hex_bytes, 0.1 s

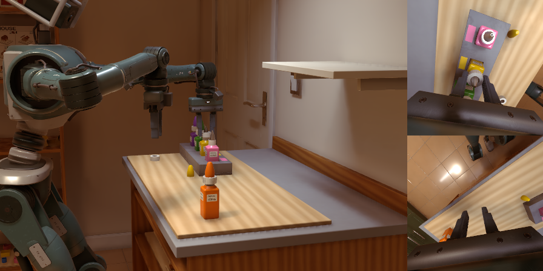R -131 270 1513, 0 100 1, 12 -1 99, 31. L 9 329 1858, 1 100 -1, -96 1 -29, 32. Base. Camera 1320, 0 18 98, 100 0 0

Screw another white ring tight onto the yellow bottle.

800800800800800800B838057F68018007FCA9FC22800800800
